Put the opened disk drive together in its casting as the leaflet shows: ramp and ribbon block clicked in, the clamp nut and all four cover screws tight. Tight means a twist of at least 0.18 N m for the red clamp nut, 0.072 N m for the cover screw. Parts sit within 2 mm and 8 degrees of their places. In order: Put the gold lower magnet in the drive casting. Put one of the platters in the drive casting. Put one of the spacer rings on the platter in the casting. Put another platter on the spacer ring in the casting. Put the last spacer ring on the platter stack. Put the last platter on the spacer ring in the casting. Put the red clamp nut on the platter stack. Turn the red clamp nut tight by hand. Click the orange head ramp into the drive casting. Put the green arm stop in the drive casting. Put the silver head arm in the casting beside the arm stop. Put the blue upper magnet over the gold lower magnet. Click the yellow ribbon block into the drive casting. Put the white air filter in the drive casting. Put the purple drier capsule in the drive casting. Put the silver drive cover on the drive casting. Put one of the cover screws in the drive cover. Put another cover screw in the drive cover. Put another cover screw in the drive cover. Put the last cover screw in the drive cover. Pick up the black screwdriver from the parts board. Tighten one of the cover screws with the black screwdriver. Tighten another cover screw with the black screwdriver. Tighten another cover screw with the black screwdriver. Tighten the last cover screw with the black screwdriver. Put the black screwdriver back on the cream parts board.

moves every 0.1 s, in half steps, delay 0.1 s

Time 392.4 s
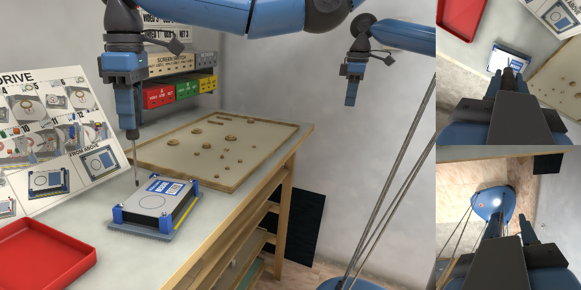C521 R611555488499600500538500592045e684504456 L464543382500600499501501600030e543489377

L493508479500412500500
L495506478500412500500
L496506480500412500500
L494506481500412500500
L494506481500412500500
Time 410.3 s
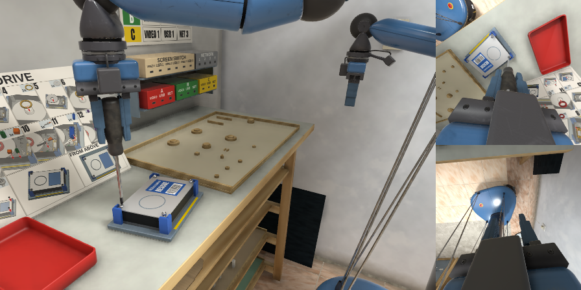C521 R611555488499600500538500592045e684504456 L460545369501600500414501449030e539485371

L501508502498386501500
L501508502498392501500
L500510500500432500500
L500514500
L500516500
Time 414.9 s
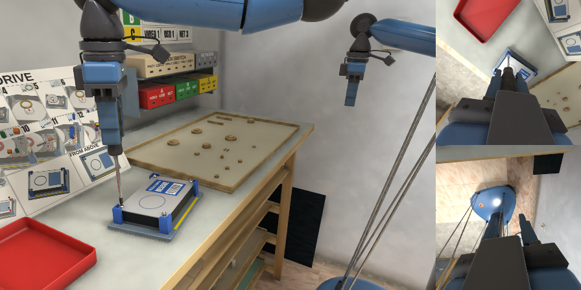C521 R611555488499600500538500592045e684504456 L459545369500600500476500597030e539485371

L500508500500384500500
L500506500500384500500
L502506499500386500500
L502506499500386500500
L500508500500384500500
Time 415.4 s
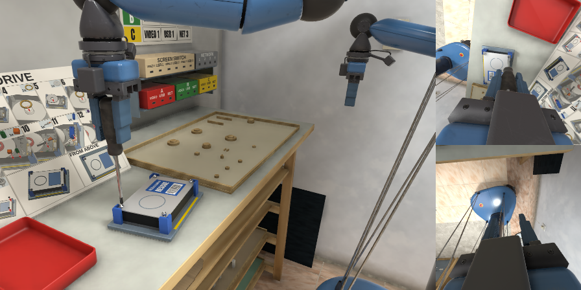C521 R611555488499600500538500592045e684504456 L460545369500600500403501524030e539485371

L500508500500384500500
L500506500500384500500
L502506499498386501500
L500508500498386501500
L501508502500392500500
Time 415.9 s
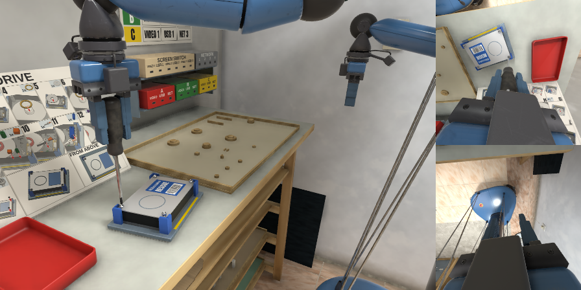C521 R611555488499600500538500592045e684504456 L460545369501600500435500424030e539485371

L501510502500432500500
L502514499
L502516499
L500516500500508500500
L500514500500548500500
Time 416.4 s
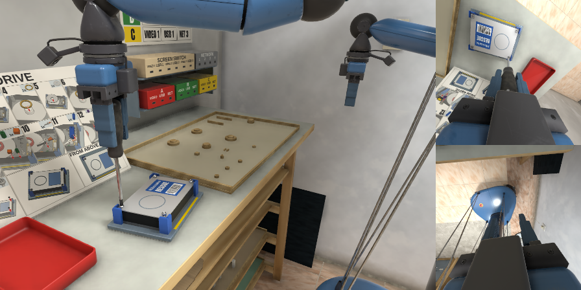C521 R611555488499600500539500592045e684504456 L460546369500600500481500402030e539485371

L500514500500592500500
L500514500500612500500
L500514500500616500500
L500514500502616499500
L500514500502616499500
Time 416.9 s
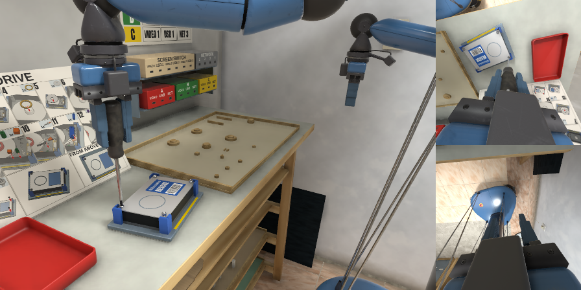C521 R611555488499600500538500592045e684504456 L460546369500600499417500445030e539485371

L500514500500618500500
L500514500500618500500
L500514500500616500500
L500514500500616500500
L500514500500618500500
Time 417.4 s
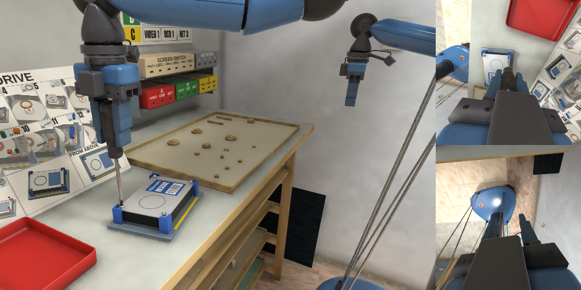C521 R611555488499600500538500592045e684504456 L460546369500600500412500548030e539485371

L500514500500618500500
L500514500500616500500
L500514500500616500500
L500514500500618500500
L500514500500618500500
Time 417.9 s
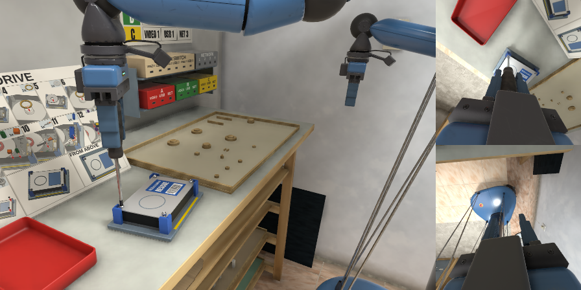C521 R611555488499600500538500592045e684504456 L460546369499600500503500600030e540485371

L500514500500616500500
L500514500500616500500
L500514500500618500500
L500514500500618500500
L500514500500616500500
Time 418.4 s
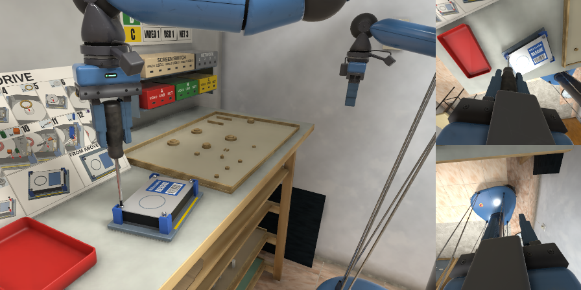C521 R611555488499600500538500592045e684504456 L460547370500600500590500543030e539485371

L500514500500608500500
L500514500500568500500
L500514500500526500500
hold
hold
